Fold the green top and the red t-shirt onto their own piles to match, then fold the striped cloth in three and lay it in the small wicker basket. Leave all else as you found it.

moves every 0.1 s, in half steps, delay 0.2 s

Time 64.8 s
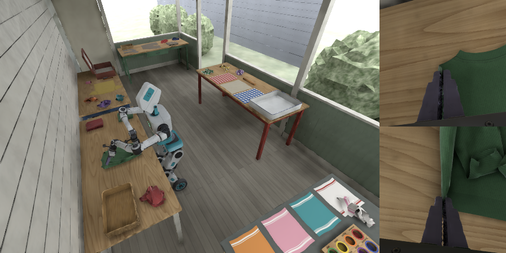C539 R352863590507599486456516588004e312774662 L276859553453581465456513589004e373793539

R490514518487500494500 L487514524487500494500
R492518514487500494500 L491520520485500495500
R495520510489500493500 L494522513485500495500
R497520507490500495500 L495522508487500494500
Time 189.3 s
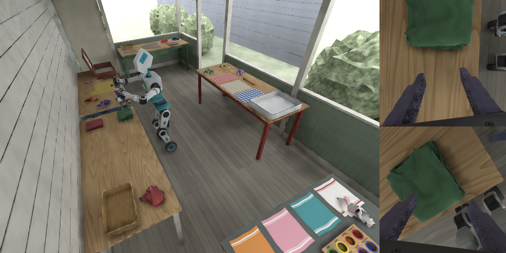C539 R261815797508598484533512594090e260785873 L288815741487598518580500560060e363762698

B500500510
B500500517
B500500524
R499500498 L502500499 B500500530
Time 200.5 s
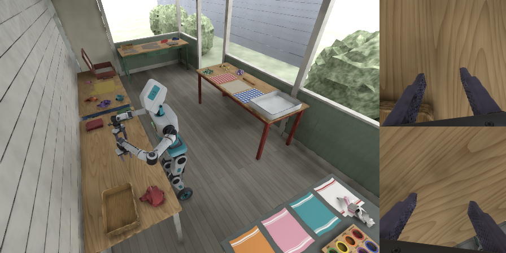C539 R323815586507598484537512592090e326785662 L348815529488598518583500556060e422762483

hold
hold
L502500496500498500503
L522504479499486498500
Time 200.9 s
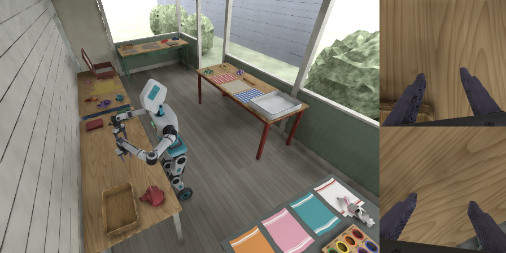C539 R323815586507598484537512592090e326785662 L348815529488598518583500556060e422762483

L541508460500472496507
L551508452499466494500
L552508451499466494507
L552508451499466494500
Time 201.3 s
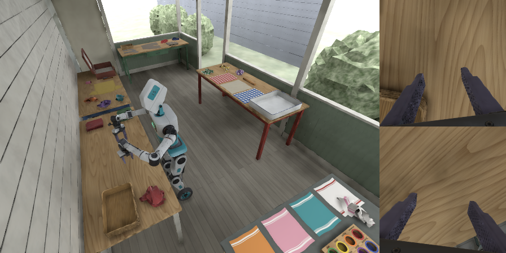C539 R323815586507598484537512592090e326785662 L355816522488598515572499569067e430763479

L552510451499466494504
L552510451499466494500
L551508452499466494503
L551508452499466494500
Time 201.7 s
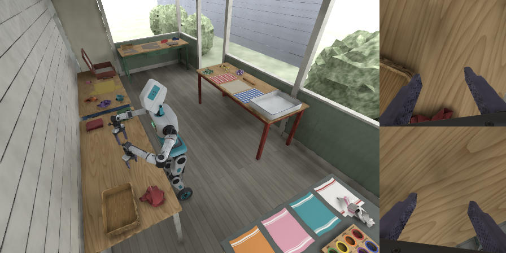C539 R323815586507598484537512592090e326785662 L365818513488599511555497584075e440764476

L552508451499466494504e557496498
L552508451499466494500
L552508451499466494504
L552510451498466492500
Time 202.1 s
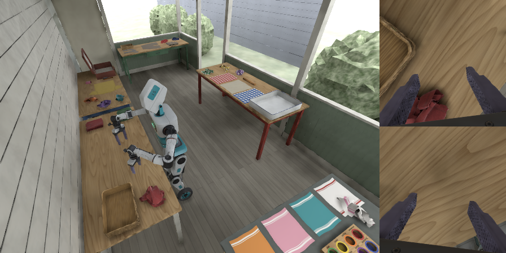C539 R323815586507598484537512592090e326785662 L378820501490599507528496596082e456764475

L552510451499466494503
L552508451499466494500
L552508451499466494504
L551508452499466494500
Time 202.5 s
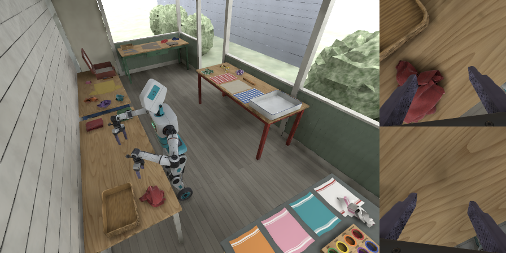C539 R323815586507598484537512592090e326785662 L388822491492600504505496600089e465765476

L551508452499466494504
L552508451499466494500
L553510453499466494503
L553510453499466494500
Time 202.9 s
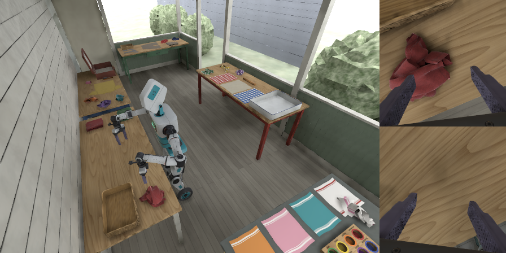C539 R323815586507598484537512592090e326785662 L399823481496600502479497598097e475766478

L548508456499470494500
L530504472498482497500
hold
L500500500499500498500
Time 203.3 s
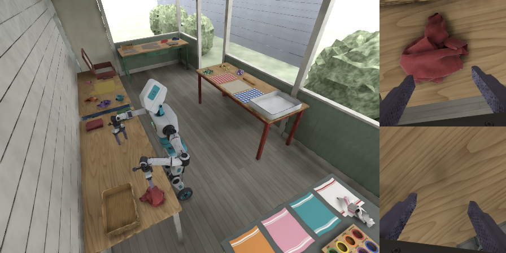C539 R323815586507598484537512592090e326785662 L410825471499600501457499590100e484767481

L500500500
L500502500499502498495
L500506504499514498500
L504512510500528496490
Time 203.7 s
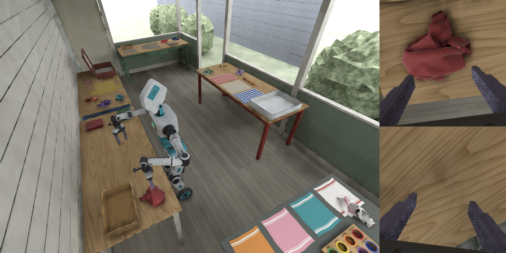C539 R323815586507598484537512592090e326785662 L410825471500600500456500590100e484767481

L504516510499534494500
L502516511499534494494
L502516511499534494500
L504516510497534495495
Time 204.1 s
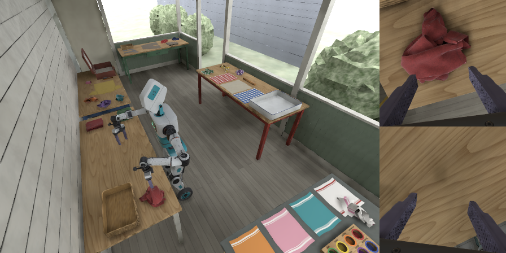C539 R323815586507598484537512592090e326785662 L411828472504600499475502597084e483767481

L504516510497534495500
L504516510499534494495
L504516510499534494500
L502516511499534494494
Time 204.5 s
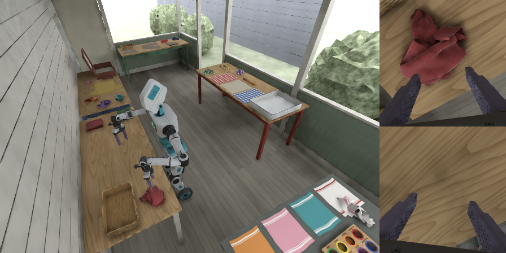C539 R323815586507598484537512592090e326785662 L412831475507600495501505600074e482767480

L502514511499534494500
L504516510499534494495
L504516510497534495500
L504516510497534495495
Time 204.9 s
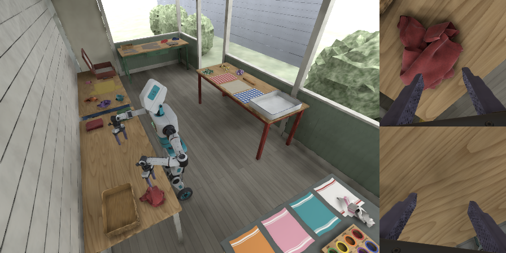C539 R323815586507598484537512592090e326785662 L412835477511599492530505595063e480768479

L501516509499534494500
L501516509499534494494
L501514509497534495500
L502514511499534494495
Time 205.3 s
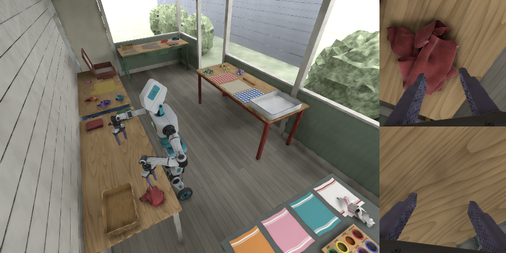C539 R323815586507598484537512592090e326785662 L413839479512598487554505584052e479768479

L502516508499532494500
L502516508499534494495
L501516509497534495500
L502516511497534495494
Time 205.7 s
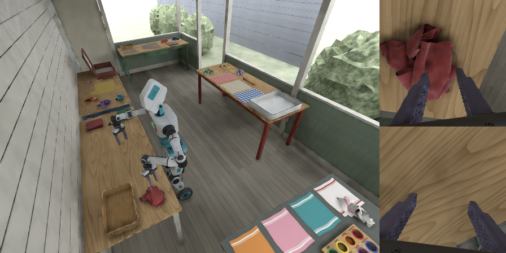C539 R323815586507598484537512592090e326785662 L413842481513598483571503570042e478769479

L502516511499534494500
L501518509499532494500
L500534504500518496500
L501550502500506500500
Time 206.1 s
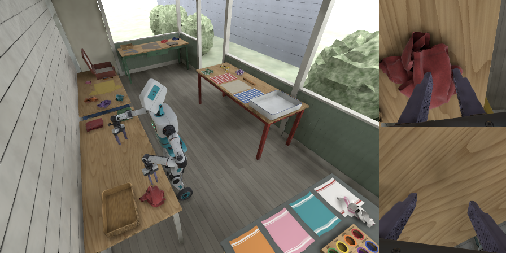C539 R323815586507598484537512592090e326785662 L414846483512597477588500547036e477770479

L502558499e490504495
L501554497
L499532498
L501512502
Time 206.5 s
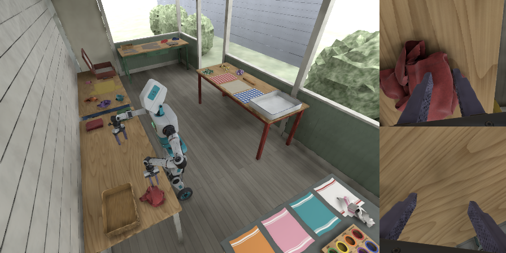C539 R323815586507598484537512592090e326785662 L414857483511597477590500544036e475771478

hold
hold
L500510500
L500522500
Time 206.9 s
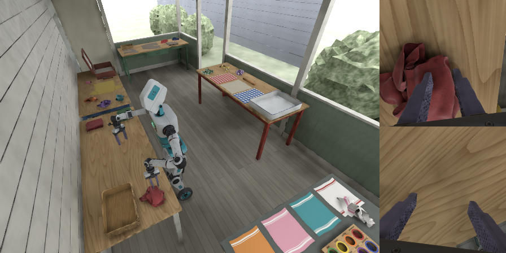C539 R323815586507598484537512592090e326785662 L414859483511597477590500544036e475771478

L500526500
L500526500
L498524501
L500522500
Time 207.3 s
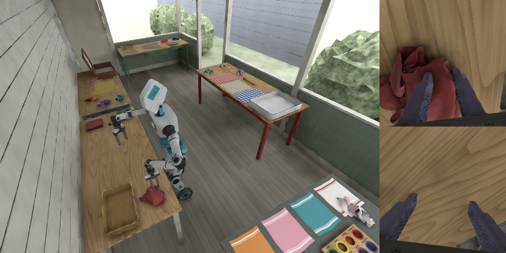C539 R323815586507598484537512592090e326785662 L414863483511597477590500544036e474772478

L500514500
hold
hold
L500500500500500500490
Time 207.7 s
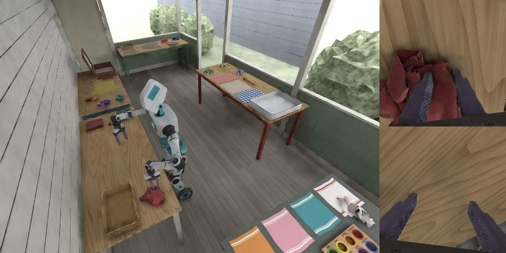C539 R323815586507598484537512592090e326785662 L414867483511597477590500544036e472773477

L500500500500500500490
L500500500500500500490
hold
hold
L500500500500500500504
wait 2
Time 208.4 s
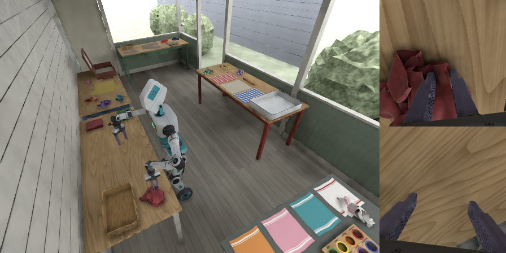C539 R323815586507598484537512592090e326785662 L414867483511597477590501544026e472773477

L500500500500500500490
L500500500500500500490
L501500502500500500490
hold
L502502499
L502502499500500500504
L500500500
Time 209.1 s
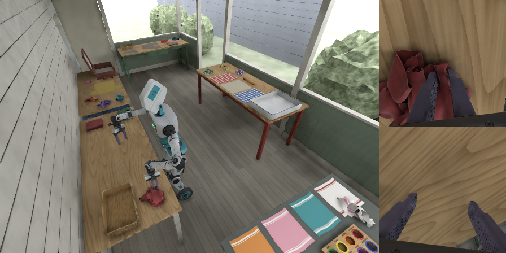C539 R323815586507598484537512592090e326785662 L414867483511597477590501544020e472773477

hold
hold
hold
L500500500500500500490
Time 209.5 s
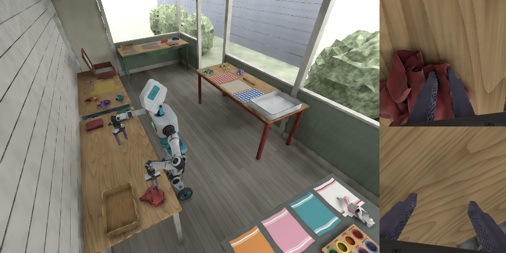C539 R323815586507598484537512592090e326785662 L414867483511597477590501544024e472773477

L500500500500500500490
L500500500500500500490
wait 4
L500500500502500499504
hold
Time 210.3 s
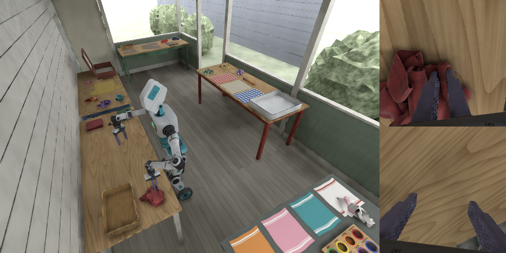C539 R323815586507598484537512592090e326785662 L414867483511597477590501544014e472773477

hold
hold
hold
L500502500500500500491
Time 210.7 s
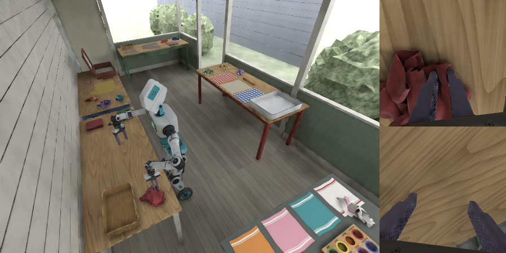C539 R323815586507598484537512592090e326785662 L414867483511597477590500544018e472773477

L502502499500500500491
L502500499499500498491
L500500500499500498496
L500500500500500500504
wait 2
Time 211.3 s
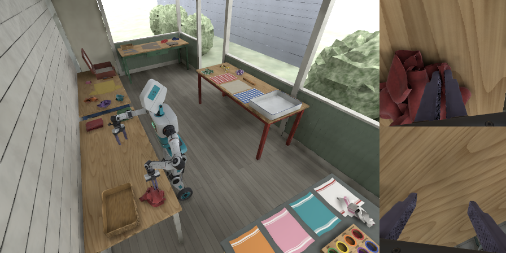C539 R323815586507598484537512592090e326785662 L414867483512597477590500544008e472773477

hold
L500500500500500500494
L500500500500500500494
L500500500500500500494
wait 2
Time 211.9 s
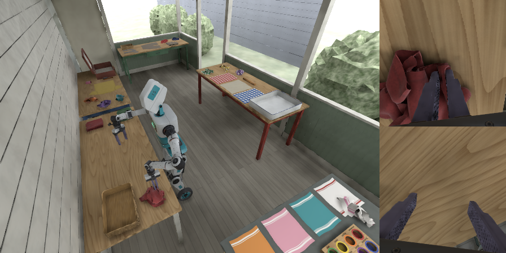C539 R323815586507598484537512592090e326785662 L414867483512597477590500544012e472773477

L500500500500500500504
L500500500500500500495
hold
hold
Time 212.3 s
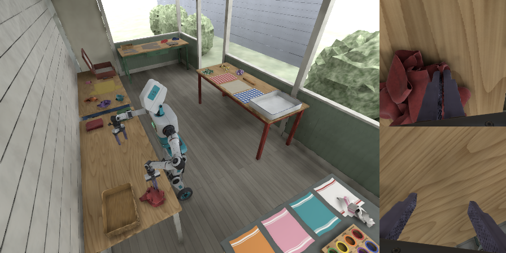C539 R323815586507598484537512592090e326785662 L414867483512597477590500544007e472773477

hold
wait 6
L499476503
L499452506
L497442507
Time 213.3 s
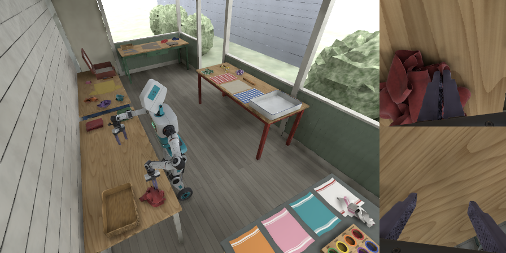C539 R323815586507598484537512592090e326785662 L414867483512597477590500544004e472773477

L497444507
L496442505
L496446505
L499468503
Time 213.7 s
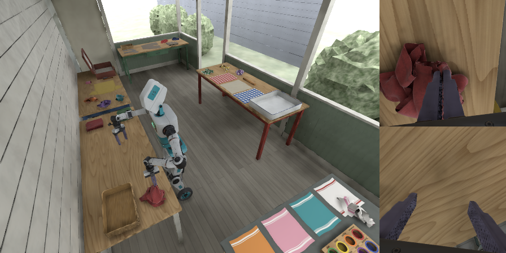C539 R323815586507598484537512592090e326785662 L413852485511597477590500544004e475771478

hold
L500500500
hold
hold
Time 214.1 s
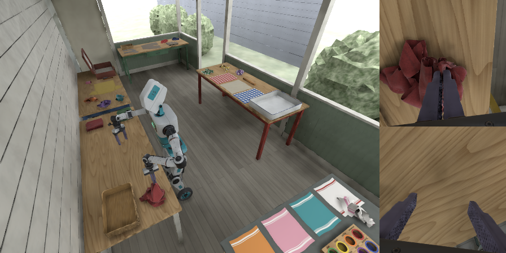C539 R323815586507598484537512592090e326785662 L413848485512597477590500544004e476770478

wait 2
R499492514496510490494e499492524 L488470512508500505500
R502484529492518479488e500488549 L477440524517500508500
R501480537490522476500e502484560 L472426531521500511500
R502480534492524475482e504484561 L472428531521500511500
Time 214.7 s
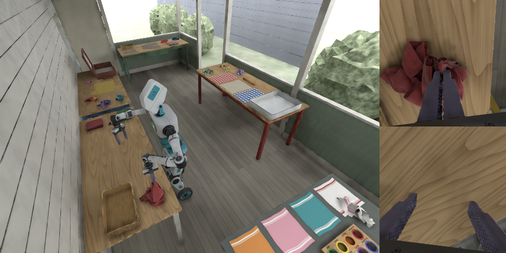C539 R323814588511598482542512590090e326784664 L411844487509598481590500544004e476770478

R501480532492524475500e506480560 L473428528521500511500
R499478533490522473476e510482562 L473428528521500511500
R499478533489522474500 L473428528522500510500
R499480533490522476470 L473428528521500508500
